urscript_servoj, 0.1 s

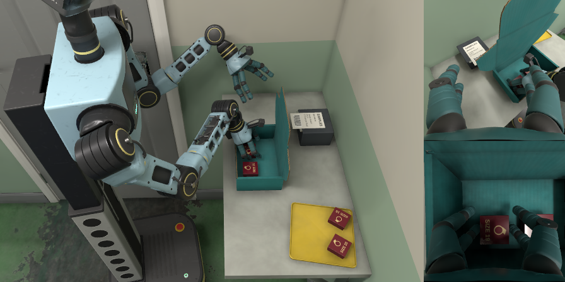R joints 24 -8 -56 73 -8 -82 157, 471 51 32, 43 -8 -90, -19 -98 0, 61, tips 19 -39 131, 19 38 131, -19 33 131, -19 -33 131. L joints 6 -1 11 118 38 -92 45, 507 169 217, 53 -56 -64, -72 -69 1, 112, tips 19 66 131, 19 -66 131, -19 -66 131, -19 66 131. Torso joints 845. Base. Camera 235 -720 1051, 7 63 -77, 98 -17 -5
servoj([0.4191, -0.1314, -0.9703, 1.2714, -0.1435, -1.4353, 2.7420]) # right
rq_move(116) # right
set_thumb([0.019, -0.039, 0.131]) # right
set_index([0.019, 0.038, 0.131]) # right
set_middle([-0.019, 0.033, 0.131]) # right
set_ring([-0.019, -0.033, 0.131]) # right
servoj([0.1032, -0.0198, 0.1875, 2.0672, 0.6667, -1.6001, 0.7881]) # left
rq_move(0) # left
set_thumb([0.019, 0.066, 0.131]) # left
set_index([0.019, -0.066, 0.131]) # left
set_middle([-0.019, -0.066, 0.131]) # left
set_ring([-0.019, 0.066, 0.131]) # left
set_torso([0.845])
set_base([0.000, 0.000, 0.0000])

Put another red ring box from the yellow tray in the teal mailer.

servoj([0.4172, -0.1305, -0.9701, 1.2688, -0.1435, -1.4296, 2.7419]) # right
rq_move(105) # right
set_thumb([0.019, -0.041, 0.131]) # right
set_index([0.019, 0.041, 0.131]) # right
set_middle([-0.019, 0.036, 0.131]) # right
set_ring([-0.019, -0.036, 0.131]) # right
set_base([0.000, 0.000, -0.0001])
